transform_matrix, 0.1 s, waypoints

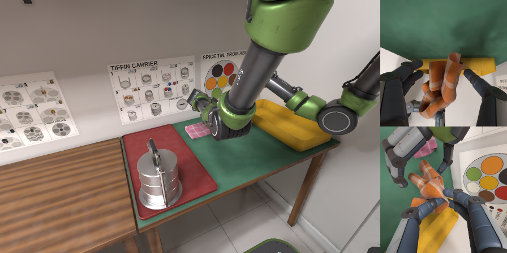R 593 -85 198, 73 -13 -67, 66 -12 75, 0, tips 0 -6 143, 12 7 144, -12 8 145. L 612 -50 122, -24 -73 -64, 95 -31 0, 79, tips 0 49 146, 12 -47 147, -12 -47 147. Base. Camera -114 466 570, 80 -33 -50, -40 -92 -4
right matrix: 0.176 0.657 0.733 0.593 0.984 -0.115 -0.133 -0.085 -0.003 0.745 -0.667 0.198; gripper: 0.000; thumb: 0.000 -0.006 0.143; index: 0.012 0.007 0.144; middle: -0.012 0.008 0.145
left matrix: 0.199 0.951 -0.235 0.612 0.612 -0.308 -0.729 -0.050 -0.766 0.001 -0.643 0.122; gripper: 0.079; thumb: 0.000 0.049 0.146; index: 0.012 -0.047 0.147; middle: -0.012 -0.047 0.147
base: 0.000 0.000 0.000

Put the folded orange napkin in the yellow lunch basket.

right matrix: 0.180 0.658 0.731 0.592 0.984 -0.115 -0.139 -0.085 -0.008 0.744 -0.668 0.198; thumb: 0.000 0.008 0.135; index: 0.012 -0.004 0.139; middle: -0.012 -0.004 0.139
left matrix: 0.199 0.952 -0.234 0.610 0.612 -0.307 -0.729 -0.054 -0.766 0.002 -0.643 0.118; gripper: 0.080; index: 0.012 -0.048 0.147; middle: -0.012 -0.048 0.147
